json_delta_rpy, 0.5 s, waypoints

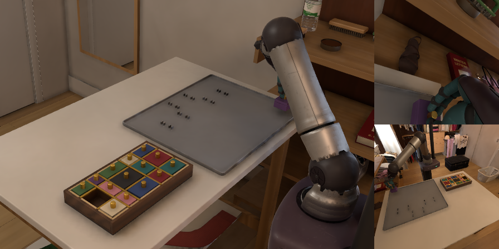R 350 -524 83, 0 0 -100, -51 -86 0, 7, tips 15 33 124, 23 55 125, 6 56 125, -10 41 62, -21 40 56. Base. Camera -55 990 880, 39 -75 -53, -87 -50 6

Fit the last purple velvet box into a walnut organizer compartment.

{"arm": {"position": {"x": 42.0, "y": 127.8, "z": 50.0}, "rotation": {"roll": 0.1, "pitch": 0.4, "yaw": 12.8}, "grip": 0.00, "thumb": {"thumb_x": 0.0, "thumb_y": 6.0, "thumb_z": -2.0}, "index": {"index_x": -0.5, "index_y": -2.4, "index_z": -0.8}, "middle": {"middle_x": -0.1, "middle_y": -2.4, "middle_z": -1.0}, "ring": {"ring_x": 0.0, "ring_y": 0.5, "ring_z": -1.5}, "little": {"little_x": 0.2, "little_y": 0.2, "little_z": -0.2}}, "base": {"forward": 0.2, "left": -0.1, "turn_left": 0.0}}
